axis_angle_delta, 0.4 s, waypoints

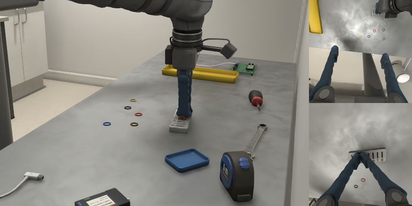R 539 94 27, -1 10 -99, 19 -98 -10, 1. L 378 172 288, 0 0 -100, 0 -100 0, 124. Camera 792 -717 353, -35 87 -34, 92 38 2

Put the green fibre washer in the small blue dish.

right position: 0.3 -0.9 2.7; rotation: 0.38 0.25 -0.89 1.4; gripper: 0.0
